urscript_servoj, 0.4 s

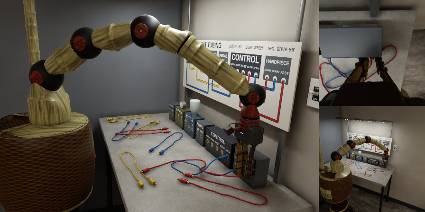R joints 33 54 14 56 0 55 -34, 686 -424 65, 1 0 -100, 1 -100 0, 21. Torso joints 258. Base. Camera 128 -1084 516, 32 91 -26, 94 -33 2
servoj([0.5771, 0.9498, 0.2377, 0.9754, 0.0081, 0.9610, -0.5964])
rq_move(215)
set_torso([0.258])
set_base([0.000, 0.000, 0.0000])

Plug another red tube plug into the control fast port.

servoj([0.5788, 0.9242, 0.2369, 0.9906, 0.0079, 0.9739, -0.5968])
rq_move(208)
set_base([0.000, 0.000, -0.0001])
